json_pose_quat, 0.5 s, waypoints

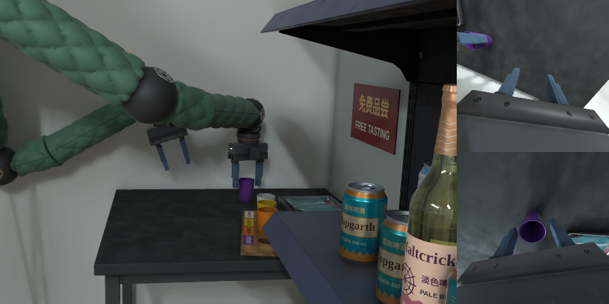R 875 189 858, 0 0 -100, 98 22 0, 66. L 669 226 916, 30 -4 -95, -95 9 -30, 53. Base. Camera 415 -1288 1228, 26 95 -18, 97 -26 3
{"right": {"position": [0.875, 0.189, 0.858], "rotation": [0.001, -0.625, -0.780, -0.001], "gripper": 0.066}, "left": {"position": [0.669, 0.226, 0.916], "rotation": [0.098, -0.663, 0.733, -0.117], "gripper": 0.053}, "base": [0.000, 0.000, 0.000]}

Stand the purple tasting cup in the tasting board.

{"right": {"position": [0.875, 0.189, 0.855], "gripper": 0.043}}
